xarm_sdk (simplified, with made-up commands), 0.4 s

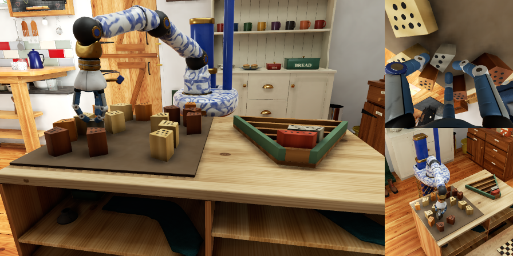R 641 -242 90, -5 -12 -99, 97 25 -8, 41, tips 0 -50 147, 15 8 147, -16 9 147. Base. Camera 1318 192 285, -94 -16 -30, -17 99 -2
arm.set_servo_cartesian([640.7, -242.0, 89.6, -175.4, 5.8, 104.8])
arm.set_gripper_position(243)
arm.move_thumb(0.0, -50.4, 146.7)
arm.move_index(14.6, 8.5, 146.5)
arm.move_middle(-15.5, 8.6, 146.8)
base.move(0.0, 0.0, 0.0)

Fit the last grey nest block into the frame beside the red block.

arm.set_servo_cartesian([637.2, -242.7, 73.6, -175.4, 5.8, 104.8])
arm.move_thumb(0.0, -50.6, 146.7)
arm.move_index(15.2, 9.0, 146.8)
arm.move_middle(-15.4, 8.5, 146.9)
base.move(0.0, -0.2, 0.0)
